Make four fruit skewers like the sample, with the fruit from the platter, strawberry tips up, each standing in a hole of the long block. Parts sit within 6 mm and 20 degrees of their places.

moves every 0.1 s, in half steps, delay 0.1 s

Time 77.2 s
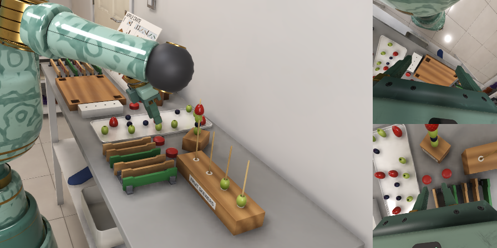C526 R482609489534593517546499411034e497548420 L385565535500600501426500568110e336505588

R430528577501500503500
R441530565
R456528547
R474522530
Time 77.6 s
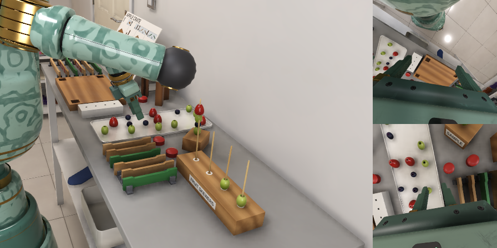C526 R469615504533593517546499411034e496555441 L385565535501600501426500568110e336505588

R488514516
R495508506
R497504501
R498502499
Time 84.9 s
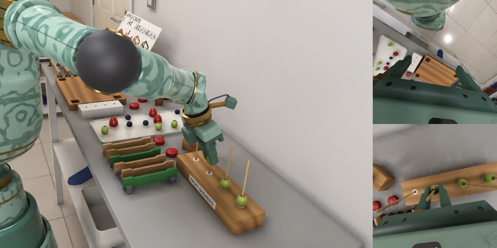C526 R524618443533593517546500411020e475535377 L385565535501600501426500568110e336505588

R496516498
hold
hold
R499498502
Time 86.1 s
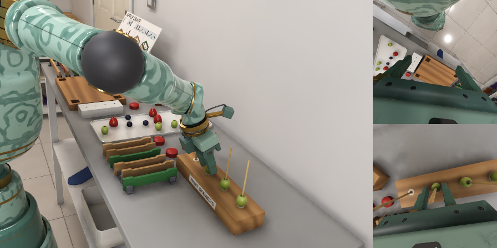C526 R522618442533593517546500411033e474534376 L385565535500600501426500568110e336505588

R448434510500508500500
R444434537500512500500
R447444565500514500500
R458462589500514500500
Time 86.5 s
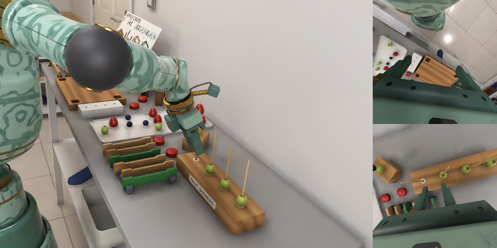C526 R511605449535593515539500408033e473533375 L384565535501600501426500568110e336505588

R465478601502516501500
R472492606501516503500
R478498607502516501500
R482506607500518500500e568520619
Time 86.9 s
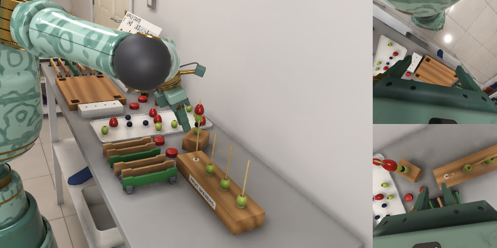C526 R505603474536593510527500404033e488539394 L385565535501600501426500568110e336505588

R484510608500518500500
R487514607500518500500
R488520606502516501500
R490526605502516501500
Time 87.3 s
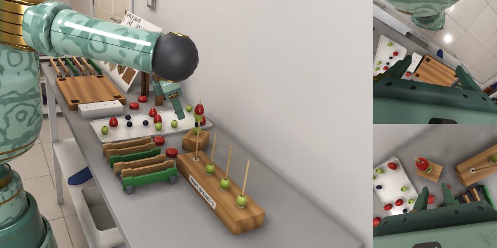C526 R503607496537593505514499401033e498542421 L385565535501600501426500568110e336505588

R491530603502514501500
R491536598502512501500
R492538592502510501500
R493538572501508498500
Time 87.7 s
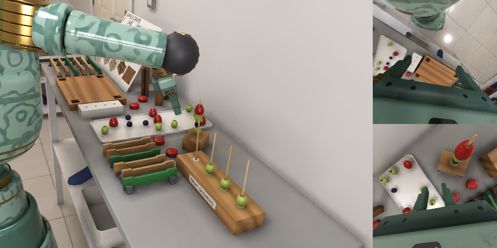C526 R501613515537593502506499400033e498547445 L385565535501600501426500568110e336505588

R494532548501504498500
R496522525
R499512511
R501506503
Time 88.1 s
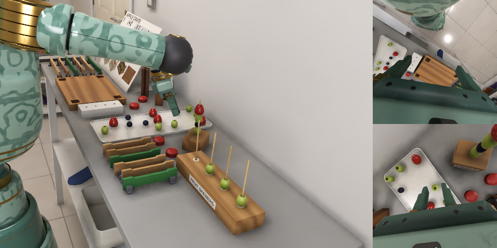C526 R501618522538593501504499400033e496550453 L385565535501600501426500568110e336505588

R499502502
hold
hold
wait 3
R498510499
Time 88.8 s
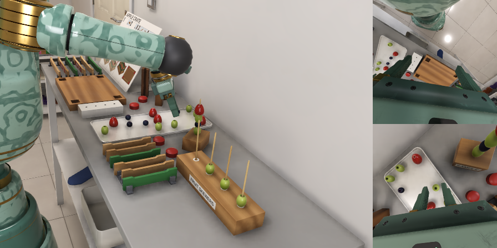C526 R501619522538593501504500400033e496551453 L385565535501600501426500568110e336505588

R498522499
R500540500
R500550500
R498544499
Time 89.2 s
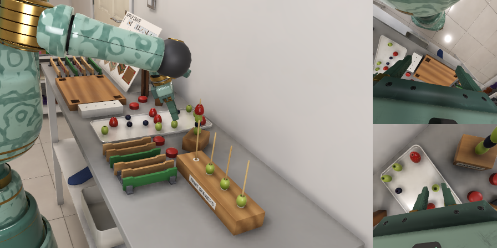C526 R501626522538593501504500400033e494555454 L385565535501600501426500568110e336505588

R499528497
R498514499
R500504500
hold
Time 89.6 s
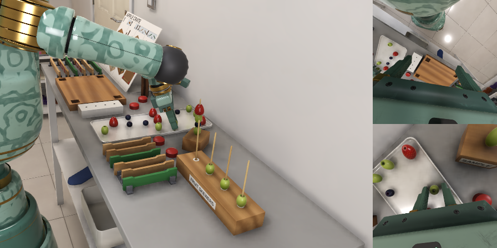C526 R501631522538593501504500400033e493557454 L385565535501600501426500568110e336505588

R500498500500500500485
hold
hold
hold
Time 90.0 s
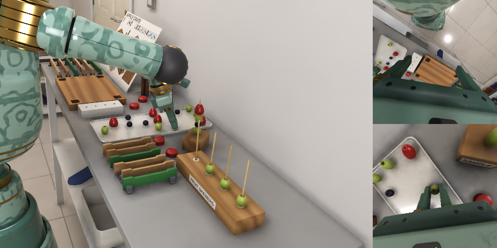C526 R501630522538593501504500400021e493557454 L385565535501600501426500568110e336505588

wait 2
R500484500
R500468496
R504446479500496500500
R507430459500492500500
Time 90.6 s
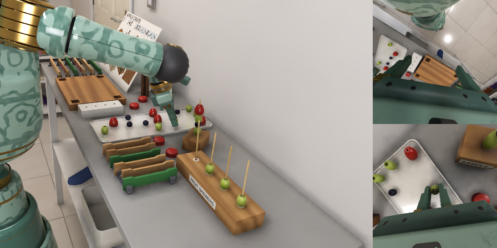C526 R501626522538593502505500400020e495554452 L385565535501600501426500568110e336505588

R511426438500488500500
R513430424500484500500
R516438414500482500500
R516442410500482500500
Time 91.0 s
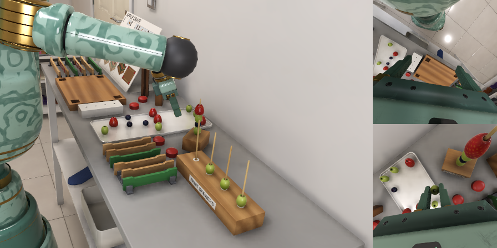C526 R503611508537593506515501401020e499546433 L385565535501600500426500568110e336505588

R518446406498482499500
R517450403497480501500
R517454403497480501500
R517456403498480499500
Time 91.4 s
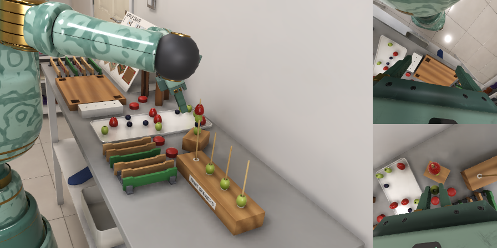C526 R507599486536593512530500405020e495540409 L385565535501600500426500568110e336505588

R516460401498482499500
R517462399500484500500
R517464399500486500500
R516468405497486501500
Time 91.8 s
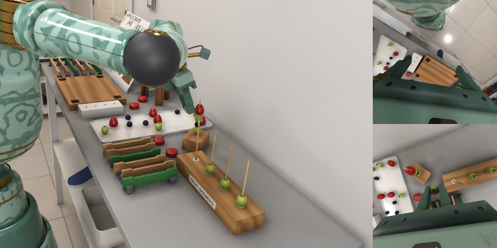C526 R510592468534593516541501409020e482535385 L385565535501600500426500568110e336505588

R513478424497490501500
R510486445e455496455
R506492465e471502472
R503496481e487506489
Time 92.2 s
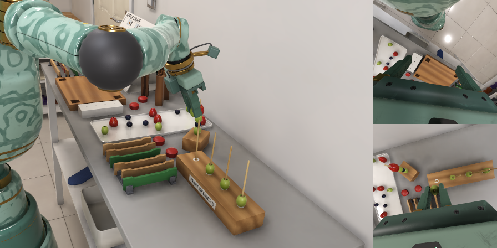C526 R512588453533593517546500411020e472533375 L385565535501600501426500568110e336505588

R502500492e496504496
R502502496e497500496
hold
R498502499
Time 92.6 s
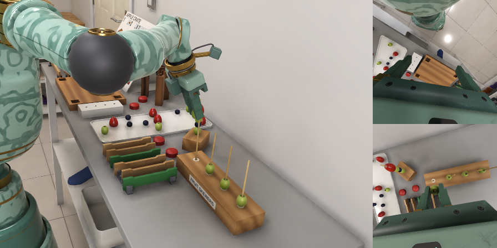C526 R513588452533593517546500411020e471534374 L385565535501600501426500568110e336505588

R498502499
hold
R500500500
hold
hold
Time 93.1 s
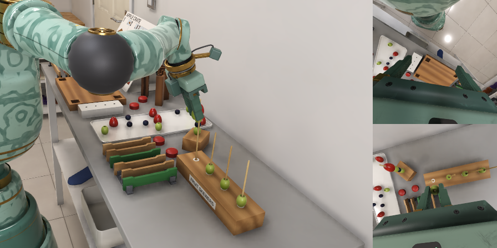C526 R512588452533593517546500411020e471534374 L385565535501600501426500568110e336505588

R504502509
R508502520
R512504526
R513504524
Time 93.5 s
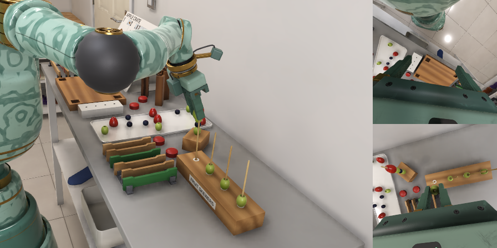C526 R514589456533593517546500411020e475534377 L385565535501600501426500568110e336505588

R509506518
R504508511
R501512503
R500514500
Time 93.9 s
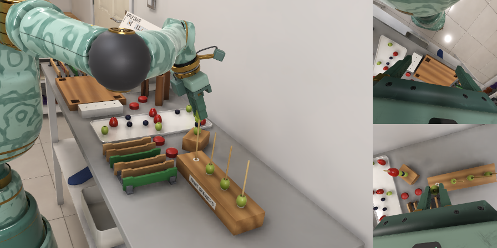C526 R515591458533593517546500411020e477534379 L385565535501600501426500568110e336505588

R500518500
R500524500
R500534500
R500546500
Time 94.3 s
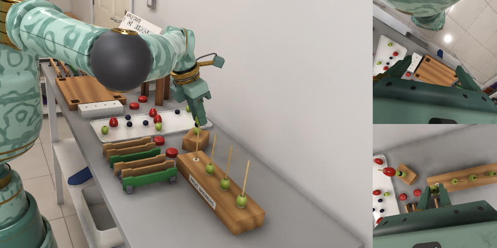C526 R516596458533593517546500411020e478534380 L385565535501600501426500568110e336505588

R500564500
R500580500
R500584500
R499578502501498498500
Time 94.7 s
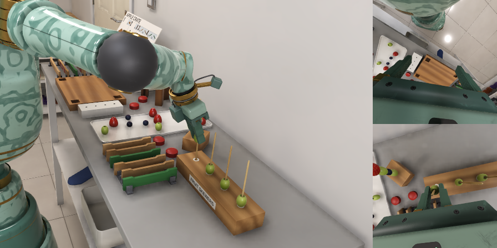C526 R516614458533593517546500411020e481536383 L385565535501600501426500568110e336505588

R498558499
R498536499
R500516500
R498504499
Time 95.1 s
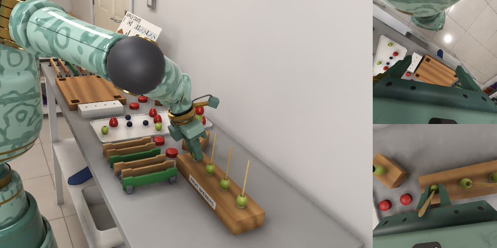C526 R516621458534593517546500411020e483538386 L385565535501600501426500568110e336505588

hold
hold
R500498500500500500513
hold
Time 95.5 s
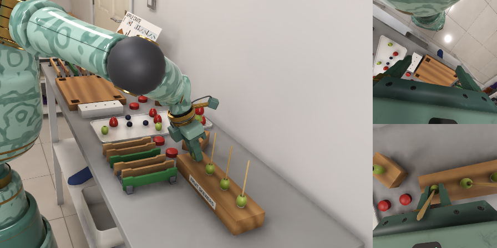C526 R516621458534593517546500411025e482538386 L385565535501600501426500568110e336505588

hold
hold
R498498499
R492488498
R480474499
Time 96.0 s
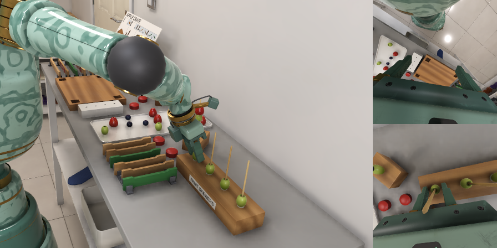C526 R516621458534593517546500411033e482538385 L385565535501600501426500568110e336505588

R463454511
R447442530
R439448555
R439460577
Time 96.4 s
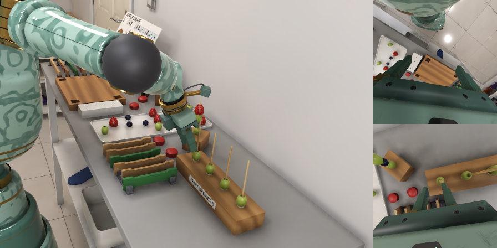C526 R505610464534593517546500411033e483537386 L384565535501600501426500568110e336505588

R441474591501500503500
R444484595e556514599
R441494596
R438498592
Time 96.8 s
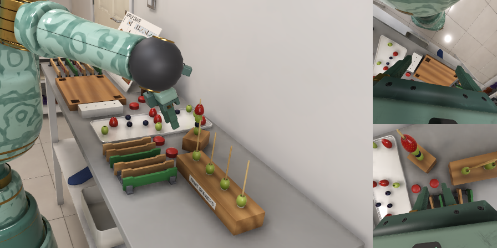C526 R495606481533593517546500411033e494540406 L385565535500600501426500568110e336505588

R433508590
R429512585502500501497
R426518582
R425522579
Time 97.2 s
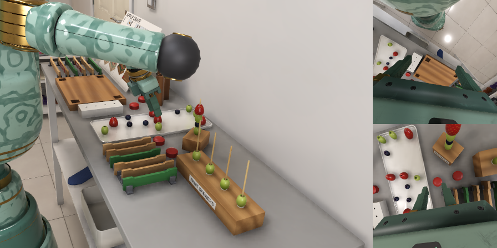C526 R481608499533593517546500411030e499545432 L385565535500600501426500568110e336505588

R424530576
R429536570
R446534554
R464530536
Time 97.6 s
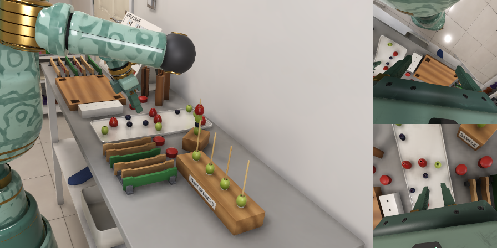C526 R465616516534593517546499411030e495550455 L385565535501600501426500568110e336505588

R479520519
R489512508
R496506503
hold
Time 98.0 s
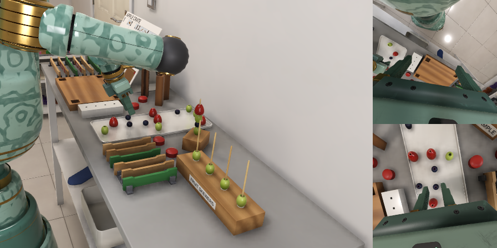C526 R462619519534593517546500411030e493553459 L385565535501600501426500568110e336505588

hold
hold
R500500500
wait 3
R500510500
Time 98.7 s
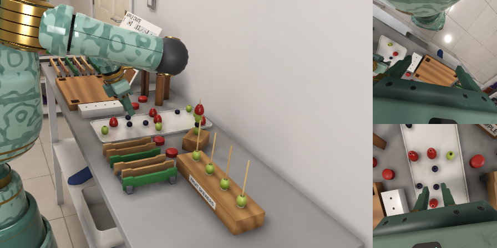C526 R463619519533593517546500411030e493553459 L385565535501600501426500568110e336505588

R500522500
R501538498
R499548497
R498544499
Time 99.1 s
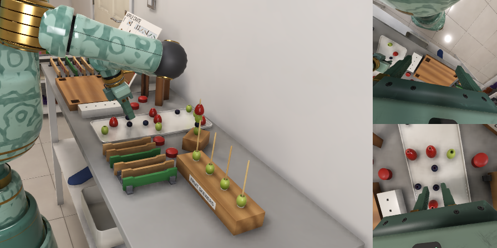C526 R463625519533593517546500411030e492558458 L385565535501600501426500568110e336505588

R498530499
R500514500
hold
hold
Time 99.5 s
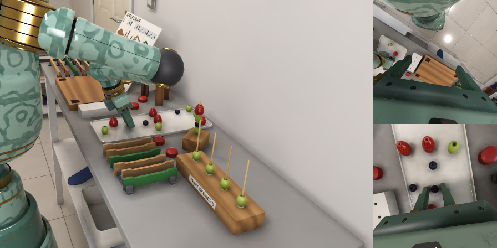C526 R463631519534593517546500411030e491560458 L385565535501600501426500568110e336505588

R498500499500500500485
hold
hold
hold
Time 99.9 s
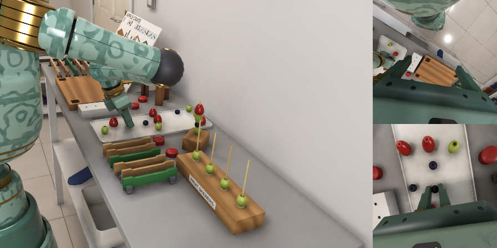C526 R463631519534593517546500411017e491560458 L385565535501600501426500568110e336505588

R500500500500500500497
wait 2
R501484498
R503466495
R517446479
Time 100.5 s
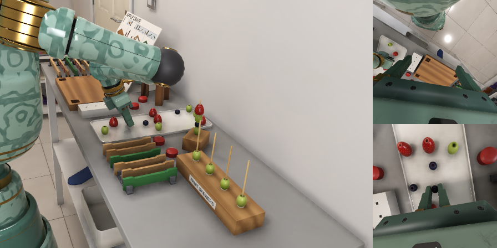C526 R463628518533593517546500411016e492558458 L385565535501600501426500568110e336505588

R535434461
R552432445
R562438433
R568442427
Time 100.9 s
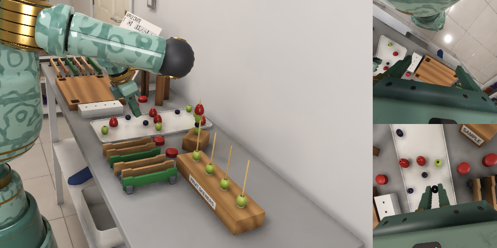C526 R473614508533593518547500412016e498548443 L385565535501600501426500568110e336505588

R571448424
R572452422
R571456421
R570458418
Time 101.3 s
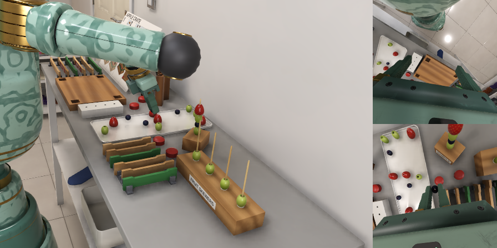C526 R489603490533593518547501412016e497541416 L385565535501600500426500568110e336505588

R569460416498502499500
R567462415
R564464411498500499500
R562466408
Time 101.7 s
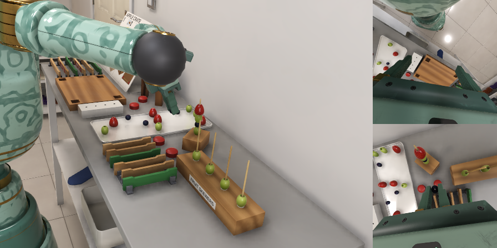C526 R501596474533593518546501411016e488536393 L385565535501600500426500568110e336505588

R558468406
R554472404
R552476401498500499500e433500433
R550478400
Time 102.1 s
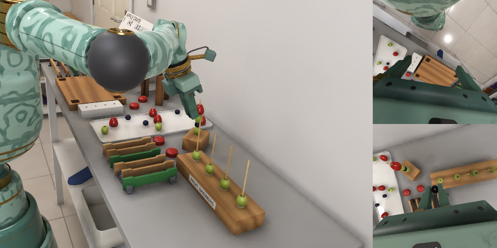C526 R514589451533593518546500411016e473534375 L385565535501600501426500568110e336505588

R548482399
R547486396
R547490396e445506466
R546494398498500499500e458510477
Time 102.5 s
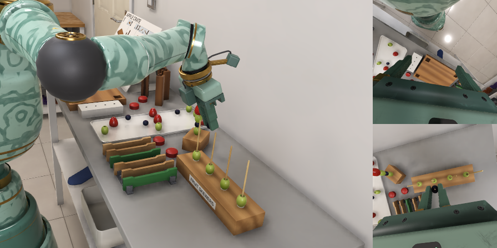C526 R523587432533593518546501411016e460535366 L385565535501600501426500568110e336505588

R546500402e468512484
R539504421
R528506444
R518504469
